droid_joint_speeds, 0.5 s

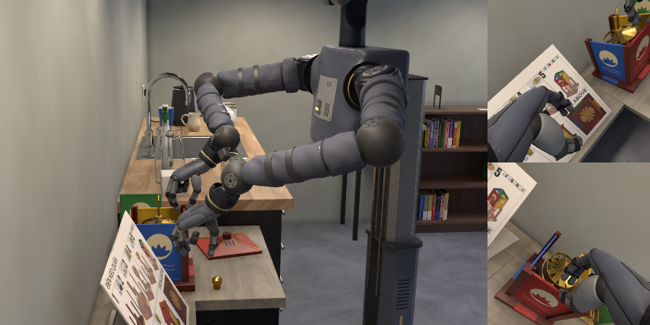R joints 81 26 -110 113 29 -81 107, 505 -53 214, 10 -1 -100, 99 -8 10, 15, tips 15 32 124, 24 62 125, 6 62 125, -10 41 63, -22 40 56. L joints 67 65 -90 103 74 -34 14, 521 251 203, -7 -12 -99, -87 50 0, 44, tips 15 -17 124, 23 -76 126, 6 -77 126, -10 -40 66, -22 -39 59. Torso joints 877. Base. Camera 771 1583 735, -25 -94 -23, -97 26 1

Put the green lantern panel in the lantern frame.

[0.35, 0.56, -0.10, 0.15, 0.20, 0.81, -0.82, 0.84, 0.000, 0.000, 0.000, 0.000, 0.000, 0.000, 0.000, 0.000, 0.000, 0.000, -0.001, 0.005, 0.000, 0.000, 0.005, 0.00, 0.00, 0.00, 0.00, 0.01, 0.00, -0.01, 0.55, 0.000, 0.000, 0.000, 0.000, 0.000, 0.000, 0.000, 0.000, 0.000, 0.000, 0.000, 0.000, 0.000, 0.000, 0.000, -0.002, 0.000, 0.000, 0.000]
